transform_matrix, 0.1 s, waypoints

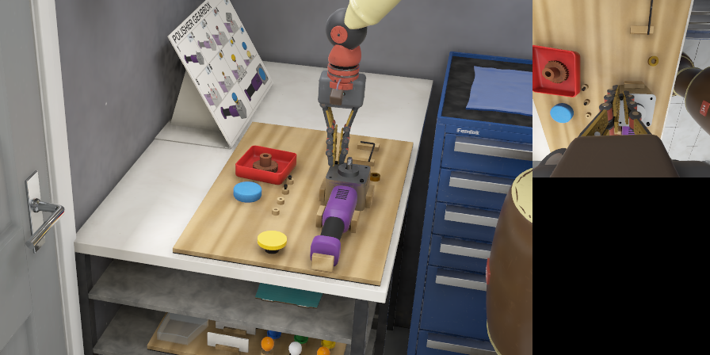R 534 -129 94, 0 0 -100, -100 -1 0, 6. Base. Camera 385 1549 943, 15 -87 -48, -98 -19 2
matrix: 0.014 -1.000 0.002 0.534 -1.000 -0.014 0.001 -0.129 -0.001 -0.002 -1.000 0.094; gripper: 0.006
base: 0.000 0.000 0.000

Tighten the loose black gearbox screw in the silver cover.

matrix: -0.659 -0.752 0.001 0.530 -0.752 0.659 0.000 -0.127 -0.001 -0.001 -1.000 0.094; gripper: 0.000
